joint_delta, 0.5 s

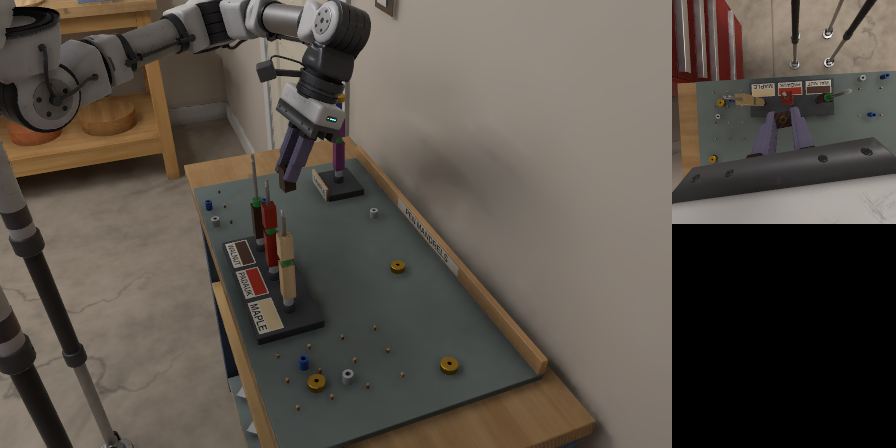R joints -35 94 79 109 56 100 89, 583 -178 235, -43 -9 -90, -19 98 0, 19. Torso joints 662. Base. Camera 390 -927 685, 28 76 -58, 94 -34 0

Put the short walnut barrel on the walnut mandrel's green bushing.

R369603500576405510654481 T501
